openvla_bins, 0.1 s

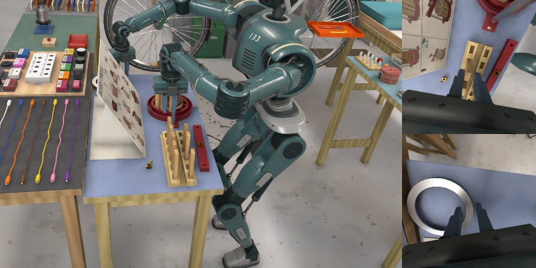R -358 -275 1722, -9 80 59, 86 -23 45, 28. L -111 -88 1312, -10 80 59, 97 -5 24, 21. Base. Camera 872, 9 -80 -59

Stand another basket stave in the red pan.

128 128 128 128 128 128 65 128 130 127 128 129 129 48 128 128 128
